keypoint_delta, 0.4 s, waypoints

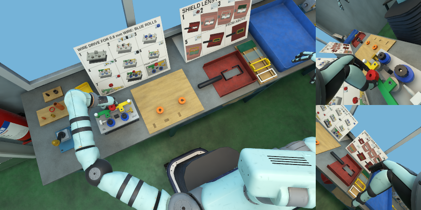R 542 619 333, 0 100 0, -42 0 91, 81, tips 13 -10 103, 18 89 104, 3 89 105. L -218 850 264, 1 100 1, -93 1 -36, 16, tips 14 -20 104, 13 -59 105, 5 -38 53. Base. Camera 966, 0 95 31, 100 0 0

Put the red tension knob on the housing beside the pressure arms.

R501500500500500500500500500 L502500501494500496502500499t499504500i500499500m500500500 B500500500
